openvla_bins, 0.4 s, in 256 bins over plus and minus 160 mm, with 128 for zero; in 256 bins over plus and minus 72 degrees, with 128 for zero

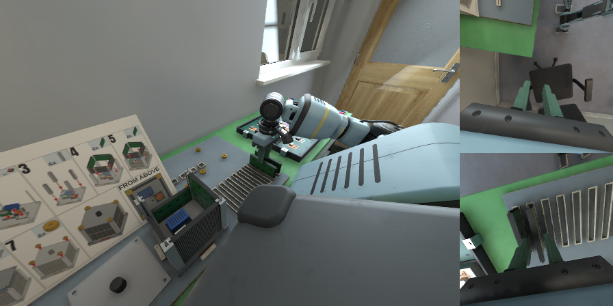R 133 19 605, 0 79 62, -71 44 -55, 31. L -395 324 -97, 0 79 62, 65 47 -59, 26. Base. Head -55 38. Camera 1278, 0 -79 -62

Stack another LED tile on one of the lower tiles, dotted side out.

128 145 140 128 128 128 73 128 128 128 128 128 128 60 128 128 128 128 128
